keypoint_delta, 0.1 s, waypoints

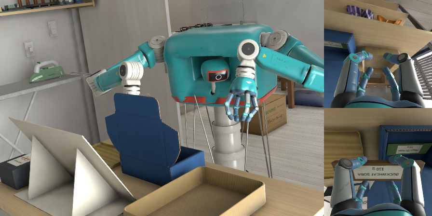R -161 453 1445, -9 96 -26, 1 -26 -97, 67, tips 0 -41 123, 41 0 123, 0 40 123, -40 0 123. L 201 397 1268, -24 90 -35, 94 31 13, 38, tips 0 25 123, 26 0 123, 0 -26 123, -26 0 123. Base. Camera 584, -3 26 97, 99 12 0

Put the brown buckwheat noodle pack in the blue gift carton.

R574501411516497484515504513t500520495i470500490m500470490r530500490 L500499500504502501496499499t500500500i500500500m500500500r500500500 B500500501
